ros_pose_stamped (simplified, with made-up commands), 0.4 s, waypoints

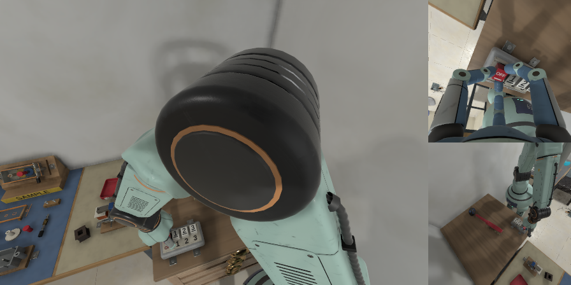R 276 275 60, 3 -8 -100, -1 -100 8, 20, tips 0 -15 143, 18 8 145, -18 8 145. Base. Camera 47 184 672, 68 -23 -70, -31 -95 0
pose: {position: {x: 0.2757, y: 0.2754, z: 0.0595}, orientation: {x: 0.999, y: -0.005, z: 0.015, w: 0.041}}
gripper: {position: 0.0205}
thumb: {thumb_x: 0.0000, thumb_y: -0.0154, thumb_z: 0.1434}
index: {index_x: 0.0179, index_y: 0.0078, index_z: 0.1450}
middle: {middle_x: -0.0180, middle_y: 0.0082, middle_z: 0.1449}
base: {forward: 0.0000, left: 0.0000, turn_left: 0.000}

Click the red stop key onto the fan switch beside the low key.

pose: {position: {x: 0.2754, y: 0.2748, z: 0.0498}, orientation: {x: 0.999, y: -0.005, z: 0.015, w: 0.041}}
gripper: {position: 0.0047}
thumb: {thumb_x: 0.0000, thumb_y: 0.0016, thumb_z: 0.1338}
index: {index_x: -0.0149, index_y: -0.0051, index_z: 0.1222}
middle: {middle_x: 0.0150, middle_y: -0.0058, middle_z: 0.1209}
base: {forward: -0.0002, left: 0.0000, turn_left: 0.000}
